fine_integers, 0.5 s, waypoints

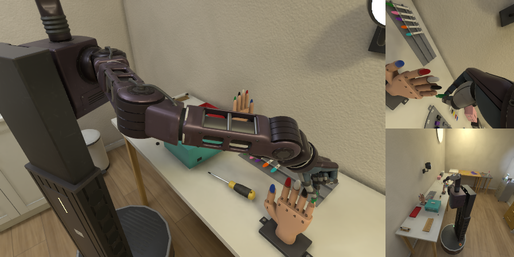R 21 -762 239, -16 -37 -92, 91 -42 1, 0, tips 13 32 104, 14 43 105, 5 38 54, -8 35 49, -18 34 44. Base. Camera -392 -681 644, 73 40 -56, 46 -89 -4
2099,-76242,23935,24188,15492,-4990,0,1265,3174,10434,1395,4312,10542,513,3758,5369,-793,3477,4887,-1767,3357,4418,0,0,0

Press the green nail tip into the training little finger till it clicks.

2358,-76178,23604,24165,15513,-5020,0,1362,3855,10229,1502,3714,10286,513,3708,5432,-801,3438,4942,-1719,3379,4463,1,3,0
